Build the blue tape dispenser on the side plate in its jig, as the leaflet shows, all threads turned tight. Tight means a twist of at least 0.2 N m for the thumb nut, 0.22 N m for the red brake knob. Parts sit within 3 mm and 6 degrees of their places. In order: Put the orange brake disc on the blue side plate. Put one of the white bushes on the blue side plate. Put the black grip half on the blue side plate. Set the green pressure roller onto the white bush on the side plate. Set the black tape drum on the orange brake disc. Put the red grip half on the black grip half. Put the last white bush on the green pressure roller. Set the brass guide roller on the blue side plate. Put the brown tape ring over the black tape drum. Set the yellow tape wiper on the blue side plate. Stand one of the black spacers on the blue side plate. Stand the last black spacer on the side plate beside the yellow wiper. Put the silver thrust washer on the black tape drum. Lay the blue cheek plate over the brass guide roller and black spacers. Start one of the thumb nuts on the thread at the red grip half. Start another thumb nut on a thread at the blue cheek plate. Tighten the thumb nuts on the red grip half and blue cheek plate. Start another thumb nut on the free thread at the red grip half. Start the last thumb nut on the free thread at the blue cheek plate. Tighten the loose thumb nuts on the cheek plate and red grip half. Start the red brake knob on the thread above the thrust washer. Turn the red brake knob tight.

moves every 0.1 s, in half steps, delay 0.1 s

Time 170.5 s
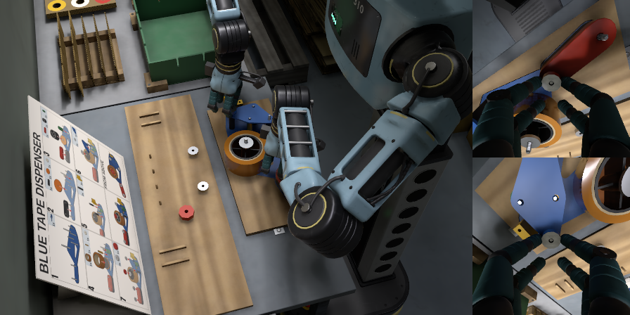C553 R490740478492600503466500406022t519481631i519519631m481516631r481484631e484647542 L520746436492600503469500405021t519518631i519482631m481485631r481516630e533681360

R512500512500616500500t500515494i500477490m500479490r500521490 L512500514500618500500m500516492r500484492e467458505
R516500513500626500500r500515492 L516500513500628500500t500483493i500524489r500489495e467456507
R519500509500628500500t500516494i500477490m500487494r500513494 L518500511500630500500e466456509
R521500507500628500500 L521500507500630500500e468456509
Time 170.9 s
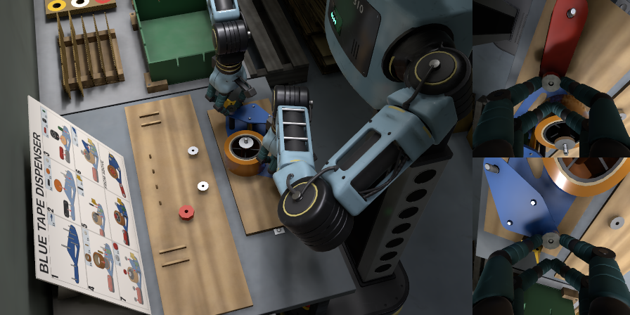C553 R491740480495600507418500443018t519483630i519517630m481506627r481494627e485650543 L522747438495600507419500441018t519517630i519483631m481495626r481507626e529675360

R522500503500628500500 L522500503500630500500e470456511
R522500500500628500500m500487493 L522500500502632500500e472456512
R521500495502628500500 L521500495502632500500e473456514
R519500493502628500500t500515495i500477490m500488494r500511494 L520500491500630500500e473456518
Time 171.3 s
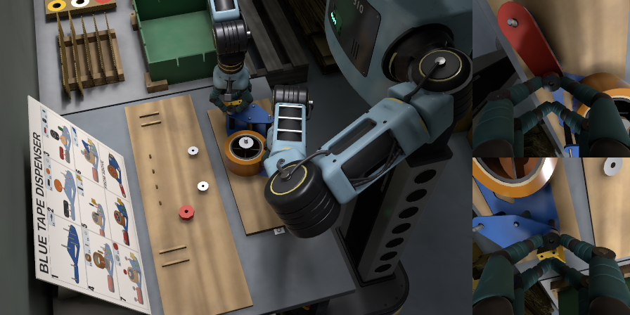C553 R494740481502600508401500516018t519483630i519517630m481506627r481494627e487654546 L525747439502600508401500516018t519517630i519483631m481495626r481506627e523667363

R518500489500628500500 L516500488500630500500e474456520
R516502486500628500500t500513495i500479491m500490495r500510495 L515500484500630500500e476456522
R513502484500628500500i500480492m500491495r500508495 L511500482500632500500e478458523
R509500483500628500500t500511496i500482493m500493497r500507497 L507500481500632500500e478456525
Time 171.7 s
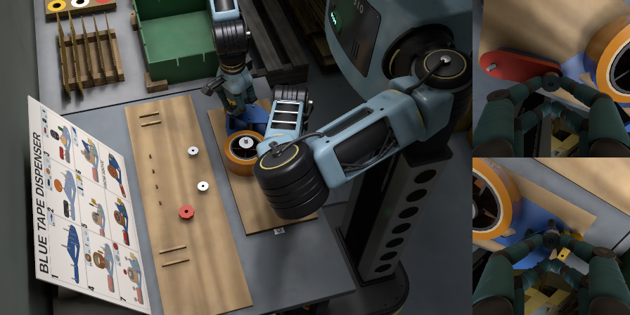C553 R497740479507600505441500581018t519483631i519517631m481506628r481494627e488658547 L528747438507600505442500582018t519517630i519482631m481495626r481506627e519659366

R505500481500628500500t500510496i500483494m500494497r500506497 L503500480500630500500e480458525
R503500482500620500500 L501500482502622500500e482456525
R502502488500586500500 L500500486502586500500e489470518
Rt500512496i500482493m500493496r500507496 L499500492500546500500e494484509
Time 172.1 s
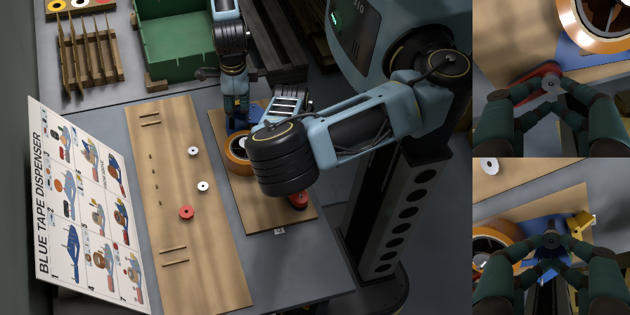C553 R498740476508600499513500599018t519483630i519518631m481506628r481494628e490661549 L529747434509600499517500599018t519517630i519482631m481495626r481506627e515652371

Rt500513495i500480492m500491495r500509495
Rt500514495i500479491m500489495r500511495
Rt500515494i500478490m500489494r500511494
R502500498500500500500t500519492i500472486m500483490r500517490 Lt499480491i500530484m500515491r500484491
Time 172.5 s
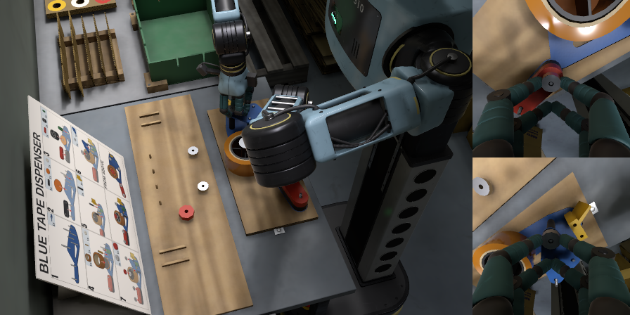C553 R498741475508600497532500595018t519483630i519517631m481506628r481494627e490662549 L529747433508600497536500593018t519517630i519483631m481495626r481506627e514650372

R502500498500504500500t500530483i500458471m500469476r500531476 L502500498500502500500t499469483i500543469m500529478r500470478
R503500496500512500500t500536476i500452459m500463465r500537465 L500500498500514500500t500464477i500549458m500535468r500464468
R499500494500546500500 L499500494500548500500m500535468
R496500489500584500500t500535477i500452458m500463464r500537465 L494500489500584500500t500464477i500549458r500465468
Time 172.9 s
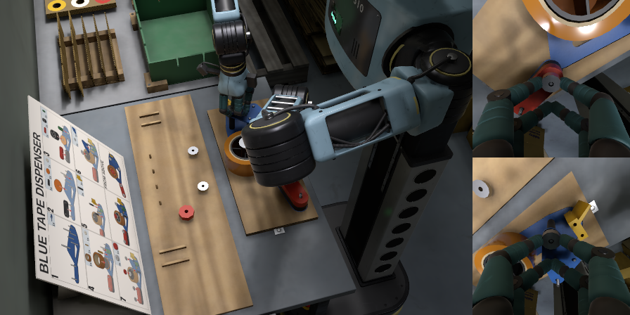C553 R498741475508600497537500593016t519484630i519517630m481505627r481495627e490662549 L528747433508600496541500591017t519516630i519483630m481496626r481505626e514650372

R494502487500610500500 L490502488502610500500i500549457
R490502488500620500500e507516505 L488502488502620500500
R487502490500622500500e507514505 L485502490500624500500e488460535
R487502492500618502500e507514505 L485502494500618500500e490462537
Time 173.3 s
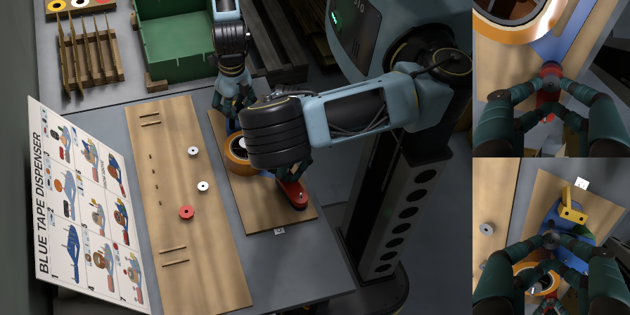C553 R496741473505600493585499552016t518484629i519517630m481505627r481496627e492665550 L527747431504600493587500549016t518516630i519483630m481496626r481505626e513645376

R491502494500582502500 L488500496500582500500
R496500497498544502500 L494500499500542500500
hold
L500502500500504500500
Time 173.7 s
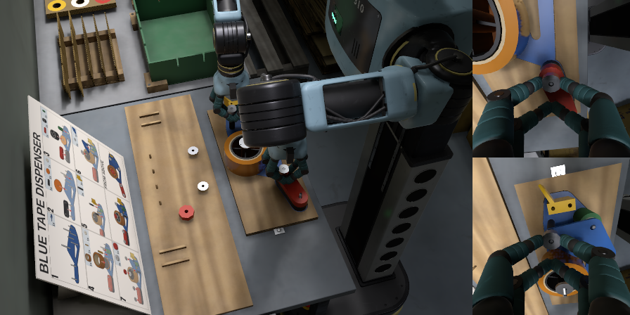C553 R494741472501600492600500510016t518484630i519516630m481505627r481496627e493666550 L525747430501600492600500506016t519516630i519483630m481496626r481505626e511640380

R502502498500500500500
hold
hold
R496500497500538500500 L496500499500534500500
R492500499500576502500 L492500501500568500500
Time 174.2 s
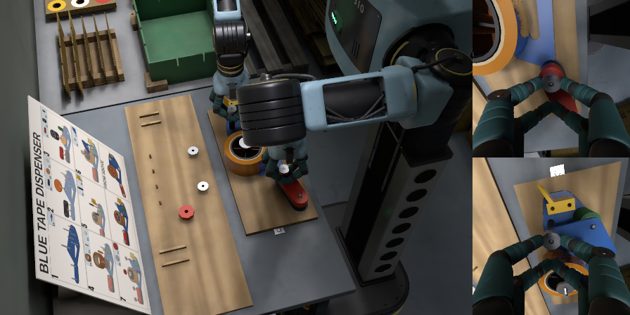C553 R494741472501600492600500508016t518484630i519516630m481505627r481496627e493666550 L525747430501600492600500505016t519516630i519483630m481496626r481505626e511640381

R488502502500602502500 L488502502500592500500
R487502504500610502500 L487502504500598500500
R487502506500612500500e508514501 L487502506500600500500
R489502506500608500500t501535478i499451457e506512501 L489500508500596500500
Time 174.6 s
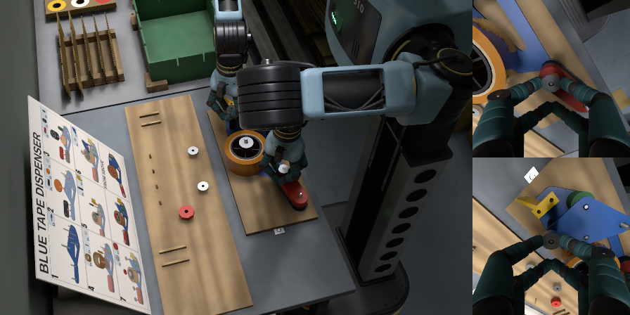C553 R492741473496600493588500452016t518484630i519516630m481505627r481496627e495669551 L522747431497600493589500454016t519516630i519483630m481496626r481505626e511636385

R493500505500576502500 L493500507500568502500
R498500502500542502500 L497500504500538502500
L500502502502514500500
hold
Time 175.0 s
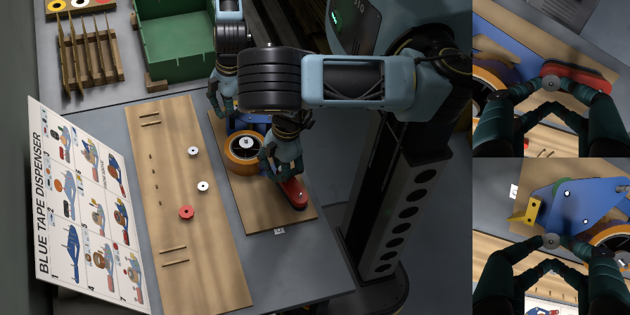C553 R490741474494600495561500421017t517484630i519516630m481505627r481496627e495670551 L521747432493600494566500425016t519516630i519483630m481496626r481505626e510633389

hold
R498502502500532502500 L499500504500532500500
R497502506500558502500 L497500508500558500500
R497502506500556500500 L497502508500556500500e499492516
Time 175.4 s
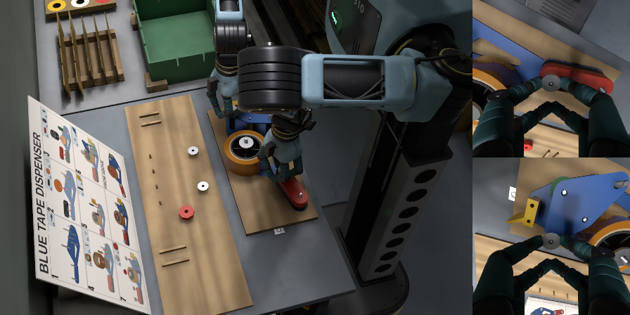C553 R490741474493600495553500415017t517484630i519516630m481505627r481496627e496671551 L521747432493600495559500419016t520516630i519483630m481496626r481505626e510632389

Ri499452457
Ri499451457
Ri499451457
Ri499451457
